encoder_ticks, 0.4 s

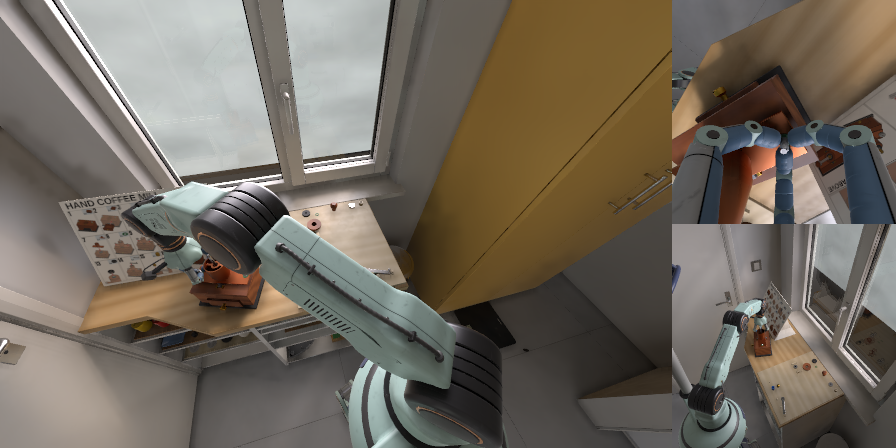R joints -34 56 58 -1 64 37, 530 376 107, -5 0 -100, 100 -4 -5, 10, tips 0 -13 132, 12 6 132, -11 7 132. Torso joints 314. Base. Camera 37 173 733, 57 -31 -76, -48 -88 0
1657,2689,2704,2036,2779,2473,10,0,-13,132,12,6,132,-11,7,132,314,0,0,2048

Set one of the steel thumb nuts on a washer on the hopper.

1657,2689,2704,2036,2779,2473,19,0,-18,132,15,8,132,-15,9,132,314,0,0,2048
